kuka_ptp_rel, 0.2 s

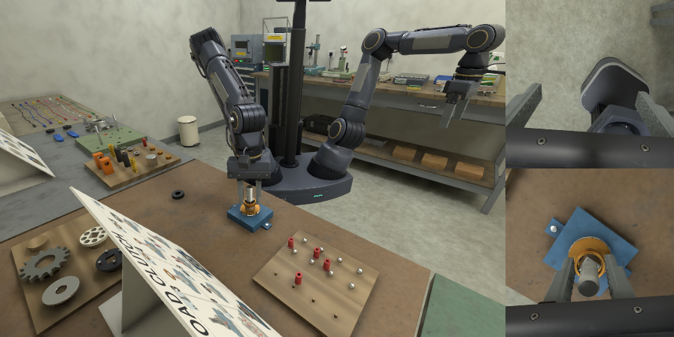R joints -6 2 1 120 -27 56 30, 364 -236 63, 13 -2 -99, -17 -98 0, 34. L joints 2 -14 -15 92 -23 94 8, 272 420 221, 0 0 -100, 48 -88 0, 110. Torso joints 421. Base. Camera 893 -303 464, -86 13 -49, 15 99 -1

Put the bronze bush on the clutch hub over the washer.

R: PTP_REL {A1 0.22, A2 0.67, A3 -0.19, A4 0.53, A5 -0.38, A6 -1.23, A7 0.29}
R: GRIP(28.4)
